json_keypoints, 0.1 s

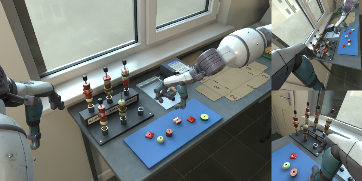R 607 -87 900, -4 34 -94, 99 13 1, 33, tips 24 21 137, 24 95 138, 9 54 93. L 693 384 1117, 0 0 -100, -54 84 0, 119, tips 22 14 152, 30 -130 154, 6 -130 154. Base. Camera 207 548 1576, 53 -57 -62, -75 -66 -3
{"right": {"points": [611.6, -127.7, 1013.0, 580.8, -90.4, 900.1, 633.1, -83.6, 900.4], "thumb": [24.0, 21.4, 136.5], "index": [23.7, 94.6, 137.9], "middle": [8.8, 54.4, 93.0]}, "left": {"points": [693.5, 384.0, 1237.5, 655.9, 442.4, 1117.4, 730.7, 325.2, 1117.5], "thumb": [21.5, 13.5, 151.9], "index": [29.9, -129.7, 153.6], "middle": [5.8, -130.2, 154.5]}, "base": [0.0, 0.0, 0.000]}

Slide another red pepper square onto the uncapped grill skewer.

{"right": {"points": [570.8, -154.8, 990.9, 542.7, -114.5, 878.3, 595.6, -112.8, 878.2], "thumb": [24.0, 21.5, 136.5], "index": [23.9, 94.3, 137.4], "middle": [8.8, 54.4, 93.2]}, "left": {"points": [693.6, 383.9, 1237.2, 655.9, 442.5, 1117.3, 730.6, 325.3, 1117.1]}, "base": [-0.1, 0.1, 0.000]}
